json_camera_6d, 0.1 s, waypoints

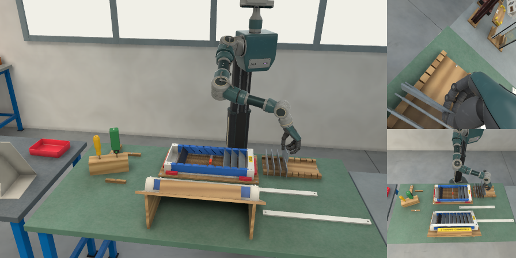R 469 99 1674, -27 86 42, 96 30 1, 0, tips 15 30 125, 23 42 117, 5 43 112, -12 68 121, -28 70 109. Base. Camera 926, 0 -90 -43
{"arm": {"position": [0.469, 0.099, 1.674], "rotation": [0.118, -0.407, 0.906, 0.955, 0.295, 0.008], "gripper": 0.000, "thumb": [0.015, 0.030, 0.125], "index": [0.023, 0.042, 0.117], "middle": [0.005, 0.043, 0.112], "ring": [-0.012, 0.068, 0.121], "little": [-0.028, 0.070, 0.109]}, "base": [0.000, 0.000, 0.000]}

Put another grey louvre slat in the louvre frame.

{"arm": {"position": [0.383, 0.094, 1.678], "rotation": [0.099, -0.383, 0.918, 0.991, 0.125, -0.054], "gripper": 0.000, "thumb": [0.019, 0.053, 0.118], "index": [0.019, 0.038, 0.114], "middle": [0.005, 0.039, 0.109], "ring": [-0.012, 0.068, 0.122], "little": [-0.028, 0.070, 0.109]}, "base": [0.000, 0.000, 0.000]}
